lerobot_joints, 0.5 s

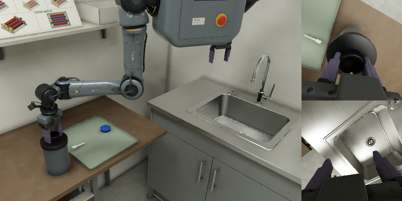R joints -45 120 9 129 -46 -6 141, 314 -379 371, 0 0 -100, 0 -100 0, 94. L joints -3 -5 68 97 46 -91 105, 107 579 181, 0 0 -100, -63 78 0, 50. Torso joints 762. Base. Camera -927 558 888, 81 -34 -47, -36 -93 4
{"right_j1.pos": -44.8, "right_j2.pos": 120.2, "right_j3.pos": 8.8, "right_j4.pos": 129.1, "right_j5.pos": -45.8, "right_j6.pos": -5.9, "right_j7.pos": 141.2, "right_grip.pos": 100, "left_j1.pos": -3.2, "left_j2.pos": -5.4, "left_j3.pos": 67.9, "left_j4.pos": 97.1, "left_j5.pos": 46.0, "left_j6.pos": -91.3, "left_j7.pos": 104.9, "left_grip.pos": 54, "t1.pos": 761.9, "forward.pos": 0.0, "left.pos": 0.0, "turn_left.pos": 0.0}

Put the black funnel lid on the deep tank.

{"right_j1.pos": -44.3, "right_j2.pos": 120.1, "right_j3.pos": 8.6, "right_j4.pos": 129.2, "right_j5.pos": -46.0, "right_j6.pos": -5.8, "right_j7.pos": 141.1, "right_grip.pos": 100, "left_j1.pos": -2.4, "left_j2.pos": -9.0, "left_j3.pos": 74.7, "left_j4.pos": 99.4, "left_j5.pos": 16.0, "left_j6.pos": -90.0, "left_j7.pos": 61.7, "left_grip.pos": 41, "t1.pos": 761.3, "forward.pos": 0.0, "left.pos": -0.1, "turn_left.pos": 0.0}
